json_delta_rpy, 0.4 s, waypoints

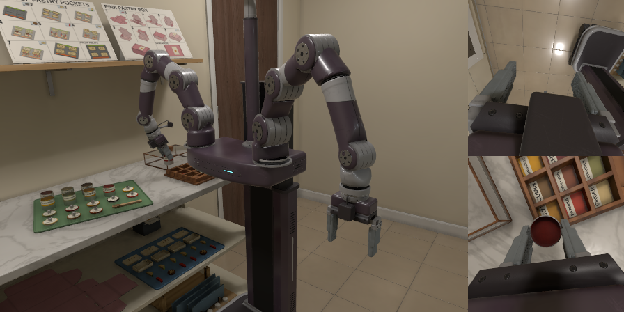R 17 -500 106, -42 6 -91, 15 99 0, 47. L 173 527 97, 0 0 -100, 0 -100 0, 94. Base. Camera 885 858 542, -67 -69 -27, -71 71 -4

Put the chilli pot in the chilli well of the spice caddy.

{"right": {"position": {"x": -89.6, "y": 21.4, "z": 0.7}, "rotation": {"roll": 0.4, "pitch": 0.5, "yaw": -26.0}, "grip": 0.40}, "left": {"position": {"x": -0.3, "y": -0.1, "z": 0.2}, "rotation": {"roll": 0.1, "pitch": 0.0, "yaw": 0.0}}}
